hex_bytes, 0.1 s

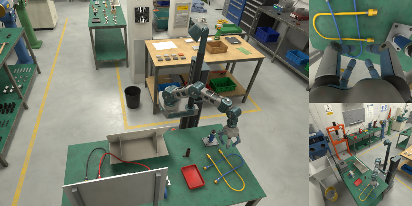R 556 1133 893, 10 98 -14, 39 10 92, 45, tips 0 -32 157, 33 0 157, 0 32 157, -32 0 157. Base. Camera 1271, 2 66 75, 100 -4 0

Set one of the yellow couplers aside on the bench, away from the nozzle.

8328338977EC81E802B74800800800800800800800800800800800800800800800
